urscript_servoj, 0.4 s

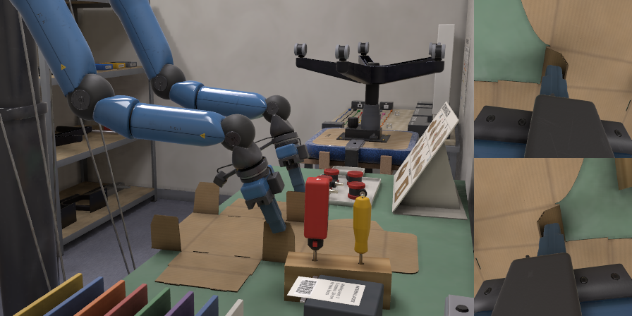R joints -5 19 66 11 -64 4, 624 -131 85, 34 20 -92, 0 -98 -21, 0. L joints -4 19 66 11 -64 3, 622 144 85, 34 -19 -92, 1 -98 21, 0. Torso joints 801. Base. Camera 874 -1248 486, -28 93 -22, 96 29 0
servoj([-0.0854, 0.3372, 1.1445, 0.1898, -1.1147, 0.0705]) # right
rq_move(255) # right
servoj([-0.0618, 0.3280, 1.1589, 0.1883, -1.1237, 0.0584]) # left
rq_move(255) # left
set_torso([0.801])
set_base([0.000, 0.000, 0.0000])

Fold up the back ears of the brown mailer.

servoj([-0.1618, 0.3805, 0.9804, 0.2274, -0.9776, 0.1174]) # right
rq_move(254) # right
servoj([-0.1376, 0.3676, 1.0000, 0.2241, -0.9836, 0.1048]) # left
set_base([0.000, 0.000, -0.0002])
